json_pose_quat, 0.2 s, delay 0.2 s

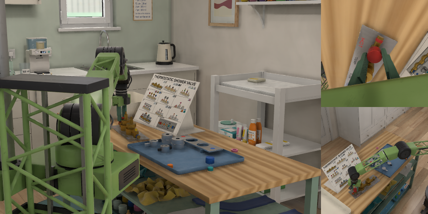R 1120 376 42, 0 0 -100, 99 -15 0, 35. Base. Camera -1147 -697 628, 92 34 -20, 35 -94 0
{"arm": {"position": [1.120, 0.376, 0.042], "rotation": [0.000, 0.759, 0.651, 0.001], "gripper": 0.035}, "base": [0.000, 0.000, 0.000]}

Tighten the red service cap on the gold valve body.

{"arm": {"position": [1.119, 0.375, 0.042], "rotation": [0.001, 0.932, 0.362, 0.001], "gripper": 0.025}}
